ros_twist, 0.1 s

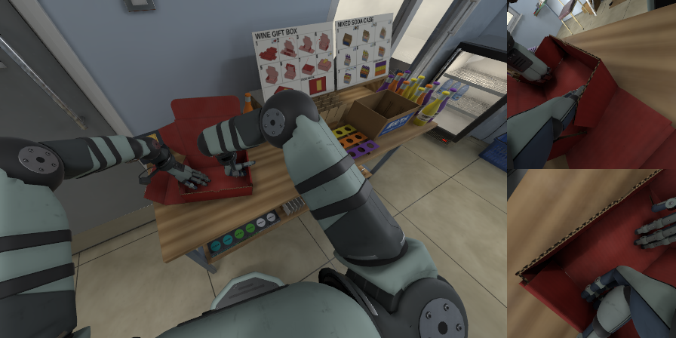R 518 -100 836, 3 -78 -62, 25 61 -75, 55, tips -1 -21 97, 17 45 106, 4 49 107, -10 46 102. L 546 143 808, 6 27 -96, 15 95 27, 31, tips 47 -87 62, 22 -124 77, 4 -136 75, -15 -125 78. Base. Camera 124 -18 1367, 59 -18 -79, -28 -96 0

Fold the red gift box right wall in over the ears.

right_twist: {linear: {x: 0.003, y: 0.038, z: 0.012}, angular: {x: 0.09, y: -0.02, z: 0.04}}
right_gripper: {position: 0.052}
right_thumb: {thumb_x: 0.000, thumb_y: 0.000, thumb_z: 0.000}
right_index: {index_x: 0.010, index_y: 0.001, index_z: -0.007}
right_middle: {middle_x: 0.000, middle_y: 0.000, middle_z: 0.000}
right_ring: {ring_x: 0.000, ring_y: 0.000, ring_z: 0.000}
left_twist: {linear: {x: 0.012, y: -0.037, z: 0.052}, angular: {x: -0.37, y: -0.04, z: -0.06}}
left_gripper: {position: 0.015}
left_thumb: {thumb_x: 0.000, thumb_y: 0.000, thumb_z: 0.000}
left_index: {index_x: 0.000, index_y: 0.010, index_z: 0.006}
left_middle: {middle_x: 0.000, middle_y: 0.000, middle_z: 0.000}
left_ring: {ring_x: -0.001, ring_y: 0.010, ring_z: 0.010}
cmd_vel: {linear: {x: 0.000, y: 0.000}, angular: {z: 0.00}}
